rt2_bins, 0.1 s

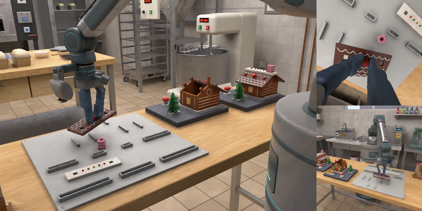R 716 -75 905, -4 2 -100, 30 95 1, 16. Base. Camera 185 632 1236, 36 -87 -33, -93 -37 -3

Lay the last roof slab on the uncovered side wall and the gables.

0 116 111 134 125 134 143 225 128 128 128
